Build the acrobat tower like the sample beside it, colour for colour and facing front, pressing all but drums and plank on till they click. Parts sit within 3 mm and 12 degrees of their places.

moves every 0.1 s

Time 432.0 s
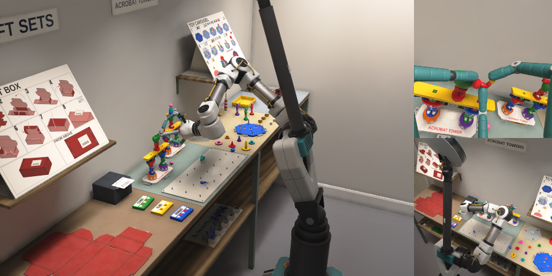C524 R446701724417524551554512583019t500485667i514508667m485508667e535643761

R486493508
R492496504502500503500
R497498501
hold
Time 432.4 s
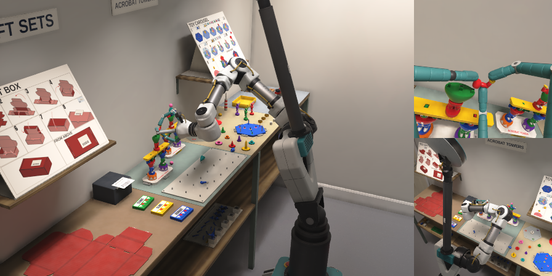C524 R443699726416518551554512583019t500485667i514508667m485508667e535644761

hold
hold
R501501498501499500500
R500502498502499499500
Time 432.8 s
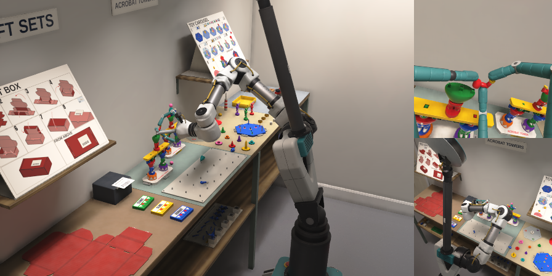C524 R443699726416518551553512584019t500485667i514508667m485508667e535644761

R500505498503499499500
R500507498503499499500
R500508498
R501507498
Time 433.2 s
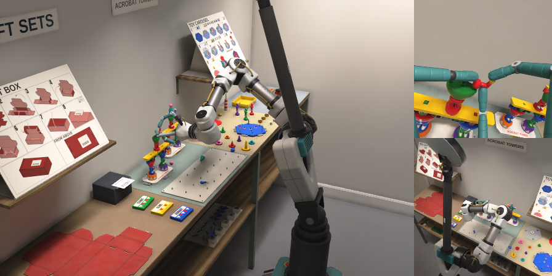C524 R442702726416517551553509585019t500485667i514508667m485508667e534644760

R501505499t500503498i495499498m505498499
hold
hold
hold
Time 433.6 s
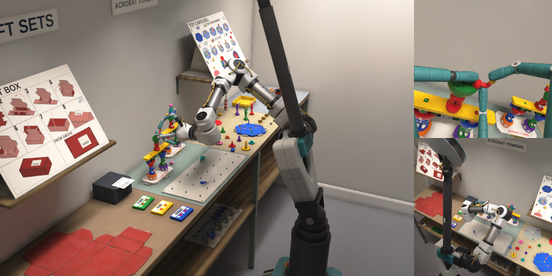C524 R442703726415517551553509585019t500486666i514509667m485509668e533645760

hold
Rt500501500i498499499m503499499
Rt500500501i499500500m501500500
Rt500499500i501501500m499500500
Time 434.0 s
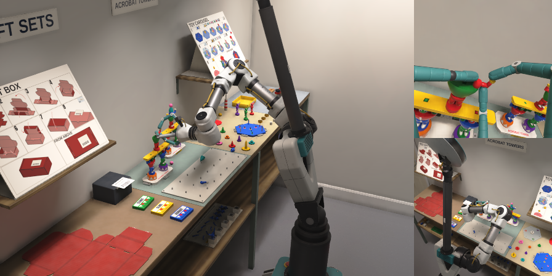C524 R442703726416517551553509585020t500485667i514509668m485509668e533645760

Rt500498499i501501500m498501500
Rt500498499i502501499
Rt500498500i502501500m498501500
hold
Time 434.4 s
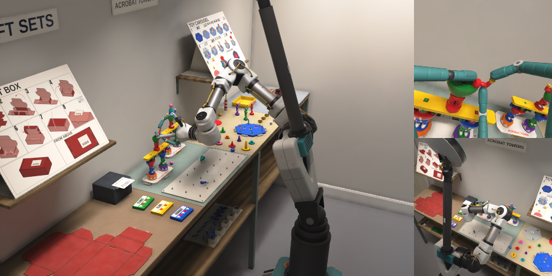C524 R442703726416517551553509585025t500483666i517510667m482510668e533645760

Rt500498501
R502498497t500498501m500500499
R506497495t500498501
R511496492
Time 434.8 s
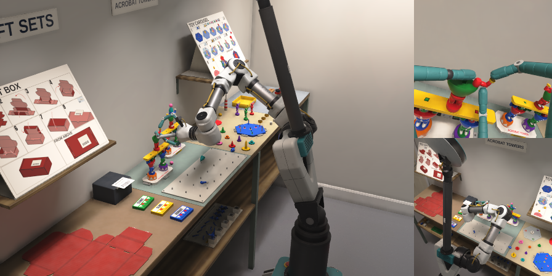C524 R443703725416517551553509585027t500480667i517510667m482510668e533645760

R515496490e501495496
R517497489501499498500t500499500i501500500
R518498488502499496500
R520500488504499492500i501500500
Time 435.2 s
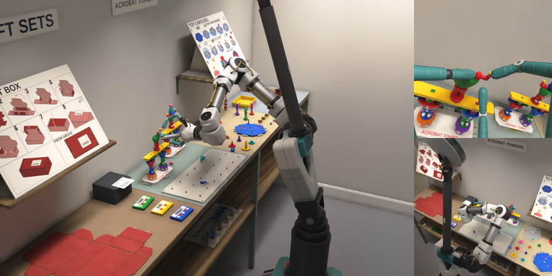C524 R448702722415518550552507585028t500479667i518510667m482510668e534643759

R521504487505498487500
R522507486507496483500
R523509486508495479500
R523510487509493478500
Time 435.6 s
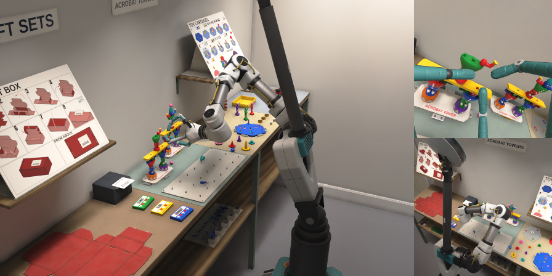C524 R455705718418529549549492587028t500479667i518510667m482510668e535640758

R523511487509493476500
R522512487509492476500
R521512488509491476500
R520513488508490476500
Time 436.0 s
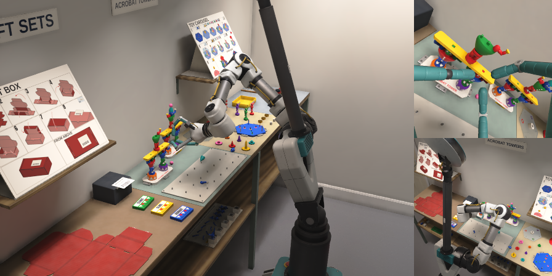C524 R462710715423545546537473589028t500479667i518510667m482510668e538638758

R519513489508489477500
R519513489507488477500e507499510
R518513489507487477500
R518513490507487477500
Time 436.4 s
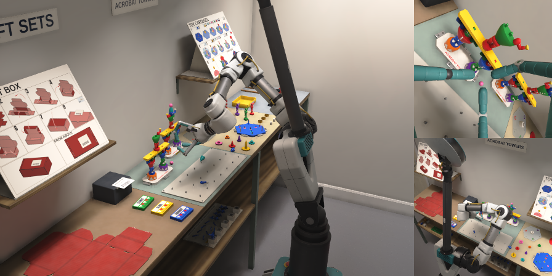C524 R468715711430559540517459590028t500479667i518510667m482510668e540637760

R518513490506486477500
R518514490506485478500
R517513490505484479500
R517513490504484479500
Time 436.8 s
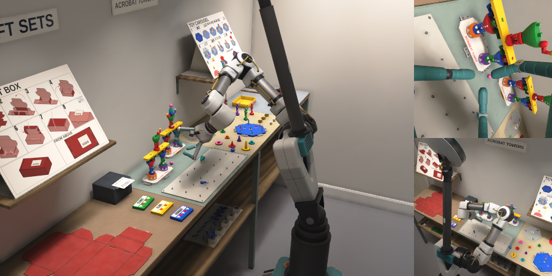C524 R473721708440572535493452588028t500479667i518510667m482510668e540639763

R517513490504483479500
R517514490503483479500
R517515490503482480500
R517515491502482480500
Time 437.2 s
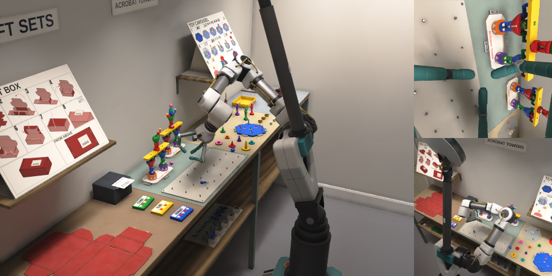C524 R479726705451583527467454582028t500479667i518510667m482510668e540642767

R517516491501481481500
R516515491500481481500
R516516490500480482500
R516516491499480482500
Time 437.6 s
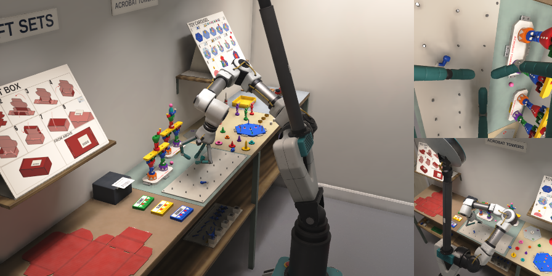C524 R485732702464591519443462573028t500479667i518510667m482510668e539648770

R516517491499479483500e495521512
R516517491498479483500
R516518491497479483500
R516519490496479484500
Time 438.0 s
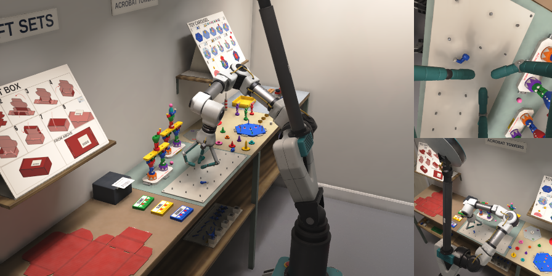C524 R491738699478597511423476558028t500479667i518510667m482510668e537654774

R516521491496479484500
R515522491495479486500
R514522491495481487500
R512521493495483489500
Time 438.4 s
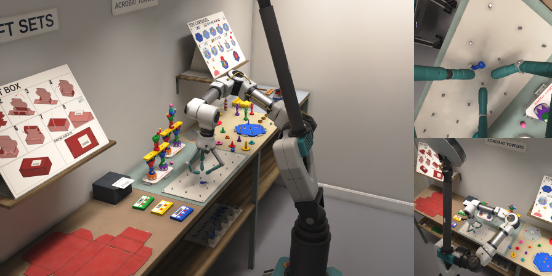C524 R496745696491600502409491541028t500479667i518510667m482510668e535663776

R510520494496487492500
R507516495497491495500
R504510497
hold
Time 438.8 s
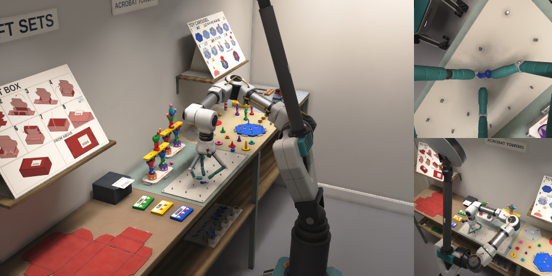C524 R498750695497600498405497532028t500479667i518510667m482510668e533669778

hold
hold
hold
R500508499501500498500
R499516498502499497500e494507496
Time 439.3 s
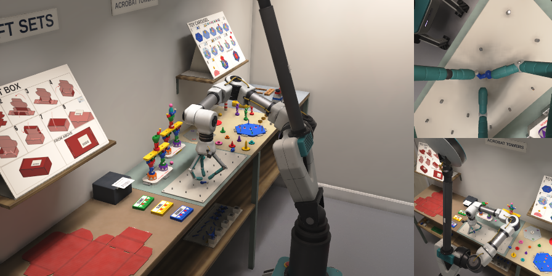C524 R498751695498600498405498532028t500479667i518510667m482510668e533669778

R499522498
R499522498502499498500
R500515498
hold
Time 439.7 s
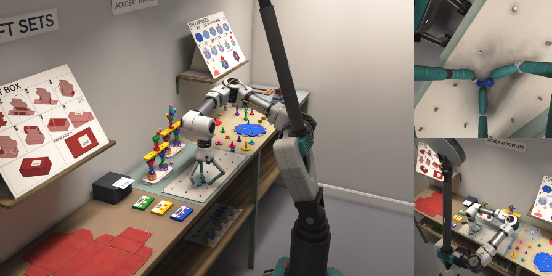C524 R498757695500600500405500531028t500479667i518510667m482510668e531672776

hold
Rt500502501i498499500m502499500
R500501499t500504501i496498500m504498500
Ri496498500m504498500
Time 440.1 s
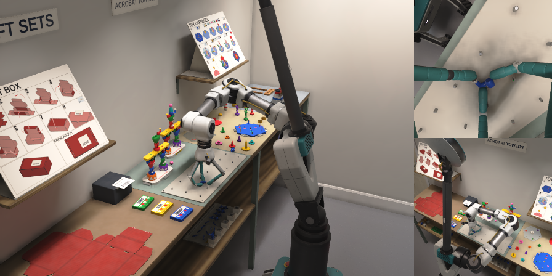C524 R498757695500600500405500531022t500483666i515509667m485509667e531672776

Rt500504501i496498500m504498500
Rt500500501i499499499m502499499
Rt500502498i496498497m504497497
Rm505497497
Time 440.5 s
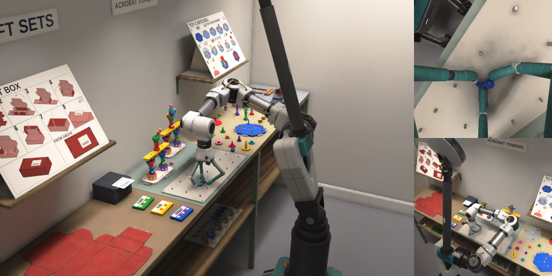C524 R498757695500600500405500531020t500484666i514508666m486508667e531672776

Rt500503499i496498498
Ri496498499
hold
hold
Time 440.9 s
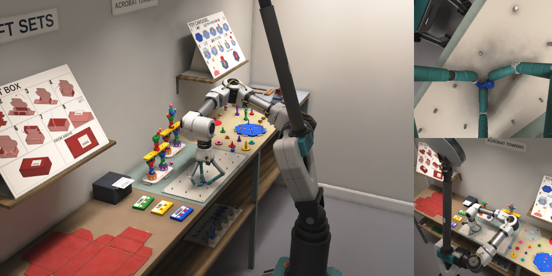C524 R498757695500600500405500531019t500484666i514508666m486508667e531672776

R500496499
R500492499
R499487500500503502500
R497482500501506503500t500502500i498500500m503497499
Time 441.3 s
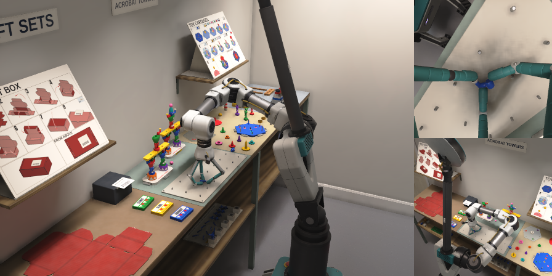C524 R498755695499600500405499532019t500484666i514508667m486508667e531672776

R494479501502510506500
R491478501502514507500t500502499
R488477502502518510500i498499499
R487477502502521511500
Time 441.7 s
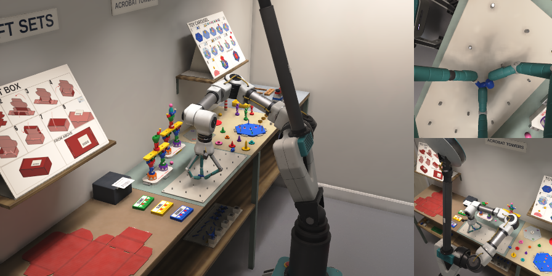C524 R494749696492600503411492545020t500484667i514508667m485508668e532667776

R486477503502522513500e508475496
R485478502501523513500
R485479503501523514500
R485480503500523514500
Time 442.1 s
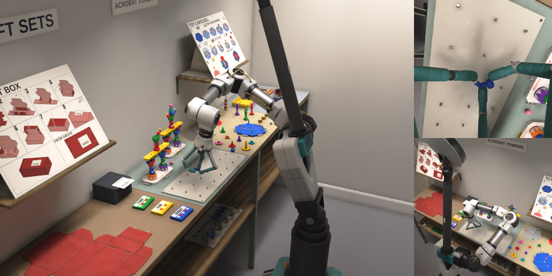C524 R489743698480598508427480565020t500484667i514508667m485508668e534659774

R485480503499522514500
R485481502498522515500
R485481502497522515500
R485482502497522515500
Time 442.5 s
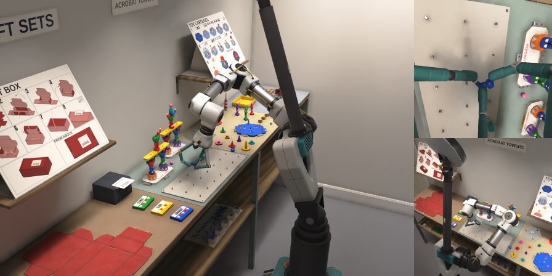C524 R483737699467594512448472580020t500484667i514508667m485508668e536654772

R485482503496522515500
R485483503496521515500
R484483503495521516500
R485483503495520516500e505486493
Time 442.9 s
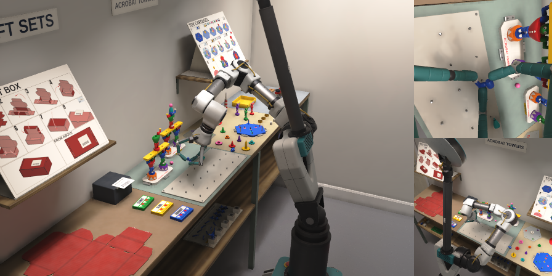C524 R478732701456588516472469591020t500484667i514508667m485508668e538649771

R484483503494520516500
R485483503493520517500
R485484503492520517500
R485484503492519517500
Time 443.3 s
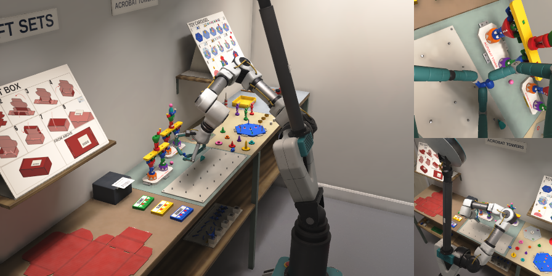C524 R472726702445581521497473596020t500484667i514508667m485508668e539645768

R484484503491518517500
R484484502491518517500
R484484503490517518500
R484484503489517518500
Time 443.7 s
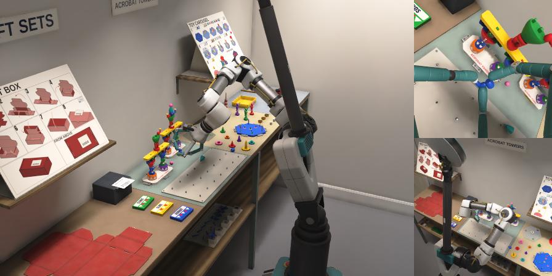C524 R466721704436573524519484597020t500484667i514508667m485508668e539643767

R484484503489516518500
R484485503488516518500
R483485503488515518500
R483485503488515519500e498499498
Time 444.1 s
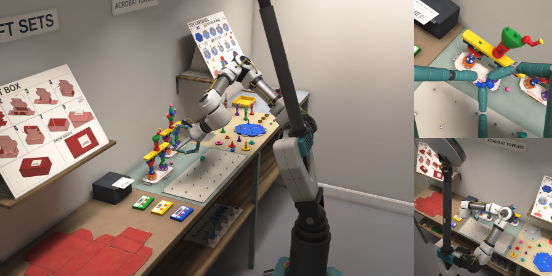C524 R461716705427563527536502593020t500484667i514508667m485508668e539643766

R483485503487514519500
R483485503487513519500
R483485503486513519500m504498498
R482485504486512519500
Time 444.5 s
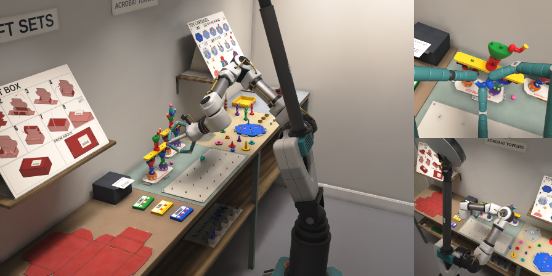C524 R455711707420552530547523585020t500484667i514508667m485508667e538643765

R482485504485511519500
R481485504485511520500
R481486504485510520500
R480486504485509520500
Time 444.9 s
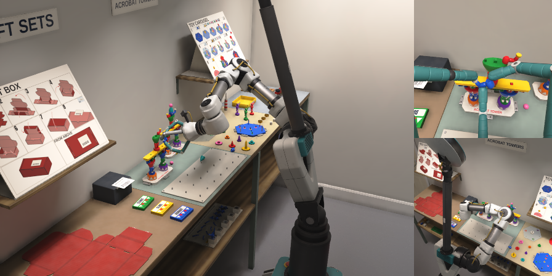C524 R449706709414540532549545574020t500484667i514508667m485508667e536645765

R479486504484508520500e493512502
R479486505484507520500
R479487505485507518500
R479489505487506516500
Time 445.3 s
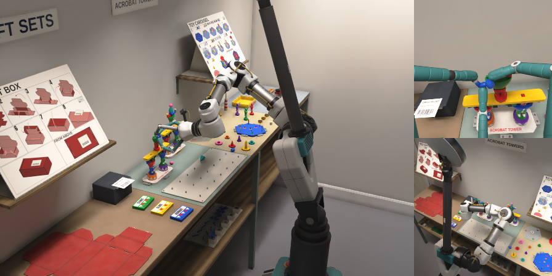C524 R442702711410528534543566561020t500484667i514508667m485508667e534649765

R480491505489504513500
R482494505492503510500
R488496503495501507500
R494498501
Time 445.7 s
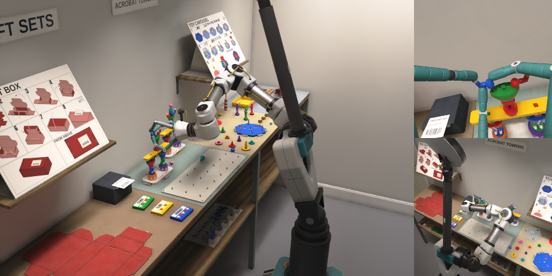C524 R436700712409521535538575554020t500484667i514508667m485508667e532652766

hold
hold
R500499499
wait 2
R501503498501501499500
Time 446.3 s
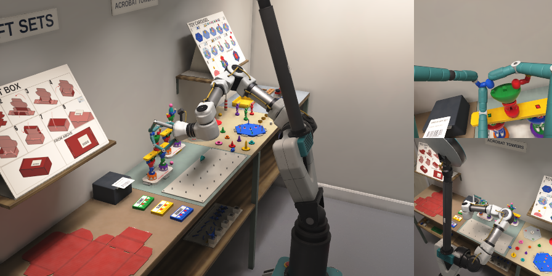C524 R436700713408520534537576554020t500484667i514508667m485508667e532653766

R501506498
R501509497
R500509498501500499500
hold
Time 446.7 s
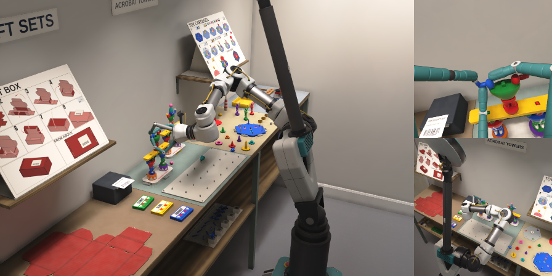C524 R436702712409521535538575554020t500484667i514508667m485508667e531654765

R501503499
hold
hold
hold
Rt500501500i499499500m502499499
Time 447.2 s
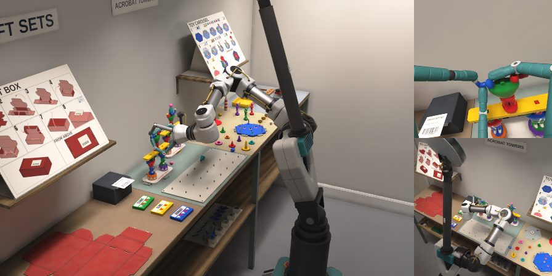C524 R436703712409521535538575554020t500484667i514508667m485508667e531654765

Rt500501500i499500500m501500500
Rt500499500i501501500m499500500
Rt500498500i502501500m498501500
hold
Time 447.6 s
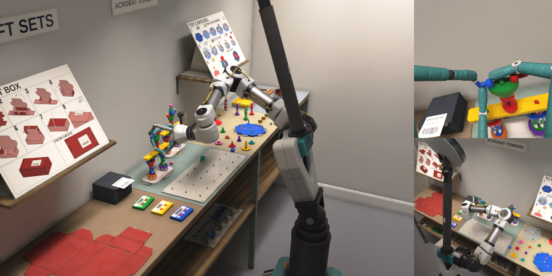C524 R436703712409521535538575554023t500482667i515509668m484509668e531654765

hold
R503499497
R507498496
R511497494
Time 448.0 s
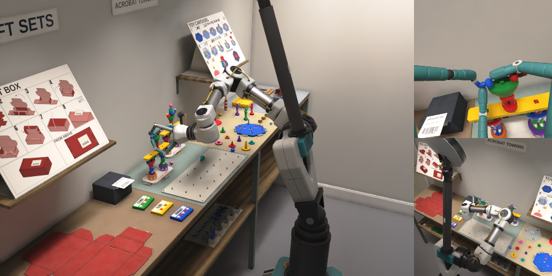C524 R437703712409521535538575554025t500482667i516509668m483510668e531654765

R515495493
R517494493499500499500t500497500i503502500m498501500e504493499
R517493493497501497500e504493501
R516492494494501495500m498501500
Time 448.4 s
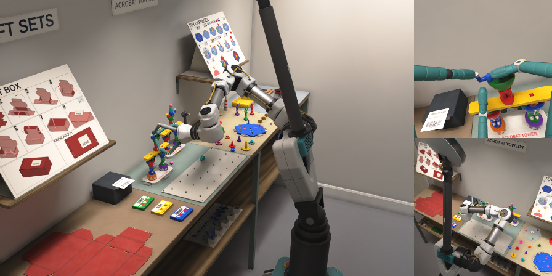C524 R441702711409522535539575554029t500479667i518511668m482510668e531652765

R512492496490502491500
R509492499487503488500
R505491501484504485500
R503491502482505484500
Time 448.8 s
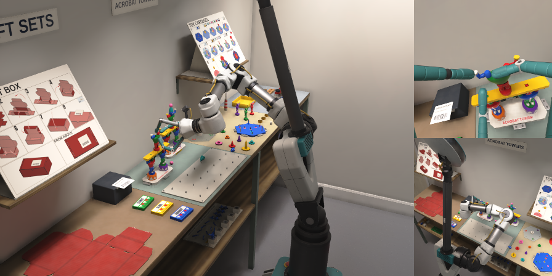C524 R444701710413536534548576543031t500479667i519511668m481511668e534652768

R501491502481506483500
R500491503481506483500
R499492504482507483500
R497492504482507482500
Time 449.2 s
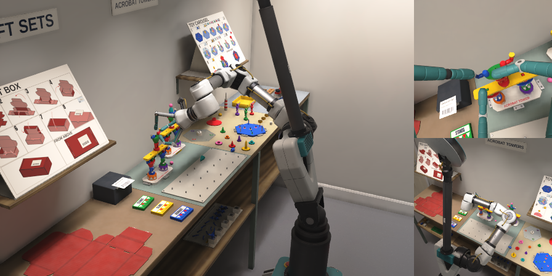C524 R445700711423557530564573525031t500479667i519511668m481511668e535654771

R496492505482508482500
R495492505483509482500
R495493505484509482500
R495494505484510482500
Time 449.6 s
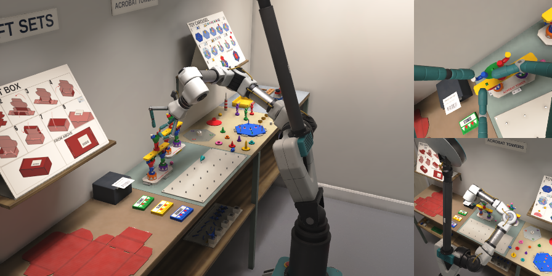C524 R445699713439575524578562506031t500479667i519511668m481511668e534656771

R495494504485510481500
R495494505485511481500
R494495505486511481500
R494497505487512481500
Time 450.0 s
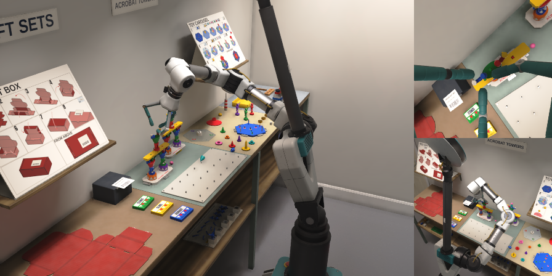C524 R444699714458589516589545488031t500479667i519511668m481511668e530658768

R494498506488512481500
R494499506489512480500
R494500506489513480500e483503472
R494502505490512481500e485500471
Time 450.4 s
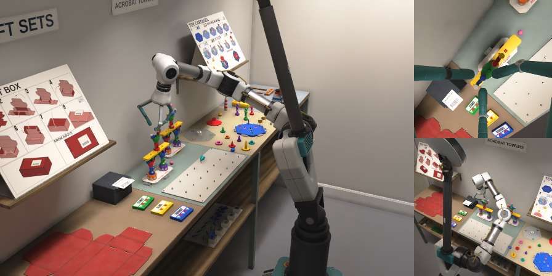C524 R444699716479597508593523472031t500479667i519511668m481511668e525659761

R495505504491511482500e485500470
R496507503493510485500e488502474
R497510503495508489500e487506480
R498510502497505492500
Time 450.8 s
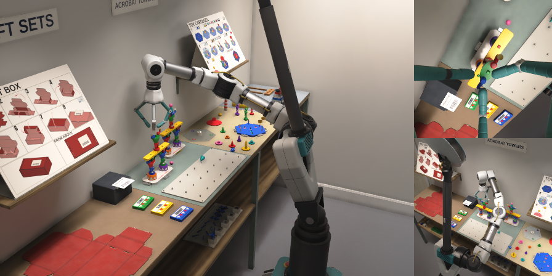C524 R443702717497600501592503460031t500479667i519511668m481511668e521659753

hold
hold
hold
hold
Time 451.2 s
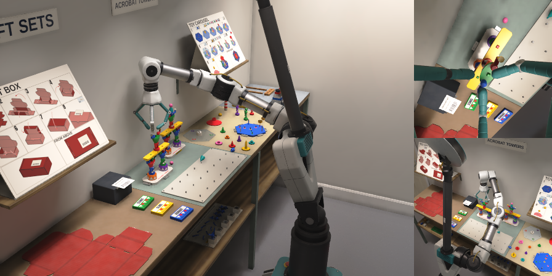C524 R443703717501600499591499458031t500479667i519511668m481511668e520661751

hold
R501504498501500501500
R502509498
R503513499
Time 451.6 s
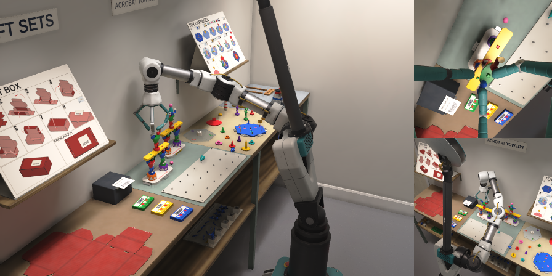C524 R443705717500600500591500458031t500479667i519511668m481511668e520661752

R502513499
R502509499500502501500
R501505498500503501500
R501505499500503500500t500499500
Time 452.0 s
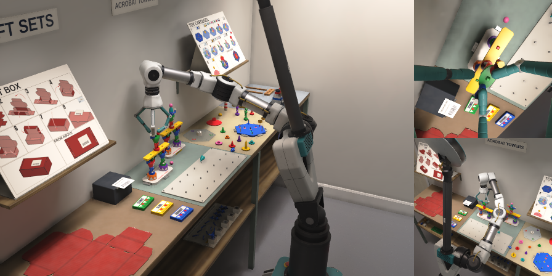C524 R443707717499600500590501457030t500479667i519511667m481510667e520663754

R501507499
R500510499i501501501m500501501
R501511499
R500513499
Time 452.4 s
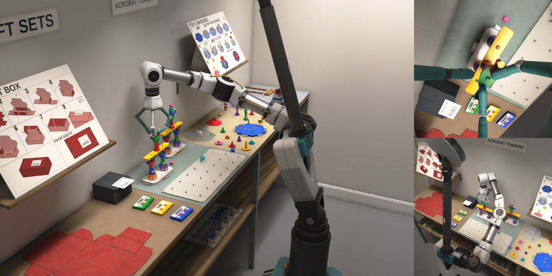C524 R444709717500600500590500456029t500478667i518510665m482510665e520663754

R500515500i502502503m498502503
R499517500i502502505m498502505
R499519500i502503506m498503506
R499520500i503503507
